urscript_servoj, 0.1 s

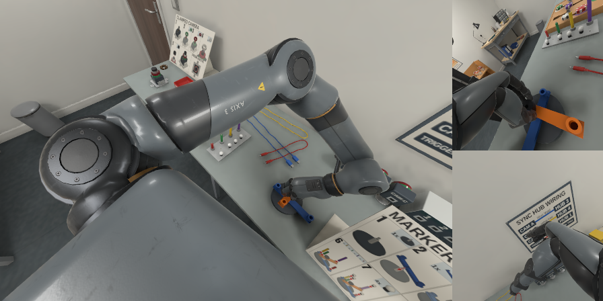R joints 6 68 38 127 -108 78 -82, 494 -274 501, 59 67 -45, 70 -70 -12, 96, tips 17 -13 122, 29 106 123, 6 107 125, -18 107 121. L joints 103 6 -120 69 -51 87 10, 391 -47 85, 1 1 -100, 57 -82 -1, 22, tips 17 -25 123, 25 -62 125, 6 -65 125, -13 -42 57. Torso joints 744. Base. Head 37 57. Camera 106 44 635, 43 33 -84, 61 -79 0
servoj([0.1076, 1.1854, 0.6636, 2.2080, -1.8899, 1.3604, -1.4394]) # right
rq_move(0) # right
set_thumb([0.017, -0.013, 0.122]) # right
set_index([0.029, 0.106, 0.123]) # right
set_middle([0.006, 0.107, 0.125]) # right
set_ring([-0.018, 0.107, 0.121]) # right
servoj([1.7927, 0.0979, -2.0868, 1.2051, -0.8932, 1.5108, 0.1801]) # left
rq_move(197) # left
set_thumb([0.017, -0.025, 0.123]) # left
set_index([0.025, -0.062, 0.125]) # left
set_middle([0.006, -0.065, 0.125]) # left
set_ring([-0.013, -0.042, 0.057]) # left
set_torso([0.744])
set_base([0.000, 0.000, 0.0000])
set_head([0.6536, 1.0018])

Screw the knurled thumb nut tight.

servoj([1.7916, 0.1008, -2.0873, 1.2070, -0.8946, 1.5093, 0.1783]) # left
rq_move(236) # left
set_thumb([0.018, -0.055, 0.113]) # left
set_index([0.024, -0.047, 0.119]) # left
set_middle([0.006, -0.047, 0.116]) # left
set_ring([-0.013, -0.043, 0.057]) # left
set_base([0.000, 0.000, 0.0001])
